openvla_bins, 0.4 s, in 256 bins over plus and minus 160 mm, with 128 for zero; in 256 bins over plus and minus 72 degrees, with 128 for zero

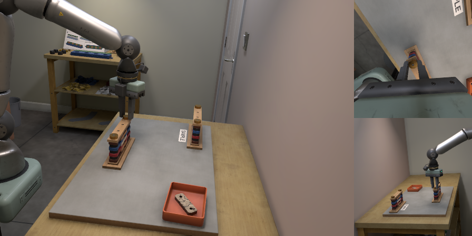R -172 -12 987, -8 92 38, 90 23 -37, 24. Base. Camera 501, 8 -92 -38

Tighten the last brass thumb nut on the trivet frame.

128 128 128 123 185 151 48 128 128 128
